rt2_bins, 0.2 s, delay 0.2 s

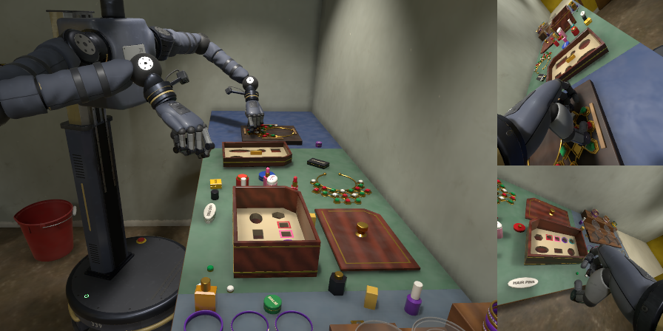R 478 -364 982, 5 -2 -100, 96 -26 5, 16, tips 17 25 106, 17 68 108, 6 44 74, -10 40 66, -21 39 60. L 404 388 814, 2 -5 -100, -44 90 -5, 28, tips 15 -13 108, 17 -69 108, 6 -43 73, -10 -41 63, -21 -40 57. Base. Camera 807 -1054 1290, -25 89 -39, 96 28 2

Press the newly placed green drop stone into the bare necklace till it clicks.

0 128 128 128 128 128 128 213 128 128 128 128 128 128 128 128 128 128 128 128 128 128 128 128 128 128 128 128 128 200 129 124 128 128 128 128 128 128 128 128 129 129 128 129 129 128 128 128
